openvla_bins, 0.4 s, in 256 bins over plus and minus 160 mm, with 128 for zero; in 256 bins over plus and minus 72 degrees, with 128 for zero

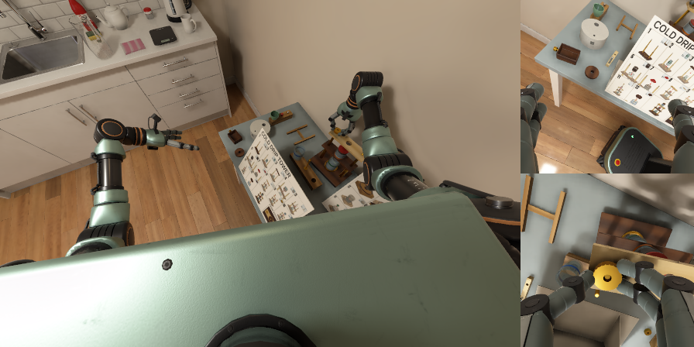R 352 -198 786, 0 43 90, 79 55 -26, 21, tips 0 -21 145, 12 18 146, -12 17 147. L -298 -130 699, 65 -5 76, 69 46 -56, 126, tips 0 75 145, 12 -74 147, -12 -74 147. Base. Camera 890, 0 -43 -90

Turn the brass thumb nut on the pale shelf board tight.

128 128 128 128 156 187 14 128 122 130 128 132 129 128 132 129 128 128 128 128 128 128 255 128 128 128 128 128 128 128 128 128 128 128 128
